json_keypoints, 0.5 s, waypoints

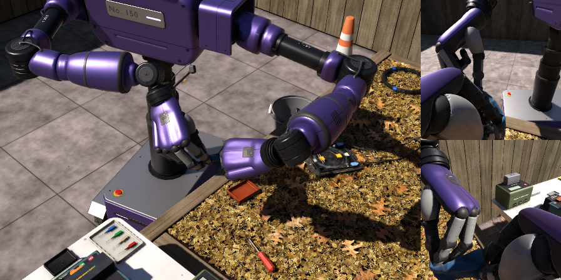R 490 463 897, -29 45 -84, 90 42 -8, 0, tips 26 70 219, 42 90 220, 11 92 221, -18 75 98, -39 74 89. L 430 586 877, -51 -16 -85, -31 95 0, 0, tips 26 -70 218, 42 -90 220, 11 -92 220, -18 -75 99, -39 -73 89. Camera 1665 1085 2066, -69 -35 -63, -45 89 0
{"right": {"points": [524.7, 409.0, 998.1, 481.2, 459.0, 897.6, 499.2, 467.4, 895.9], "thumb": [26.1, 70.3, 218.8], "index": [41.9, 90.4, 220.3], "middle": [11.1, 91.5, 220.6], "ring": [-17.8, 74.8, 98.1], "little": [-38.6, 73.7, 89.2]}, "left": {"points": [490.8, 605.9, 978.5, 426.7, 595.9, 877.1, 432.8, 576.8, 877.1], "thumb": [25.9, -69.9, 218.2], "index": [41.5, -90.0, 220.2], "middle": [10.9, -91.6, 220.1], "ring": [-17.7, -75.2, 98.8], "little": [-38.6, -72.6, 89.5]}}

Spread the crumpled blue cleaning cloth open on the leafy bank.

{"right": {"points": [524.7, 408.8, 998.2, 481.2, 458.8, 897.7, 499.2, 467.2, 896.0], "thumb": [28.1, 92.1, 211.8], "index": [38.8, 79.4, 216.3], "middle": [10.1, 80.3, 215.3], "ring": [-17.8, 75.1, 97.7], "little": [-37.8, 73.6, 89.3]}, "left": {"points": [490.0, 606.4, 979.4, 418.0, 621.5, 877.9, 440.0, 552.5, 877.9], "thumb": [26.7, -42.4, 217.7], "index": [41.7, -121.6, 218.9], "middle": [10.9, -120.9, 218.8], "ring": [-17.6, -72.2, 111.8], "little": [-37.9, -70.0, 101.2]}}
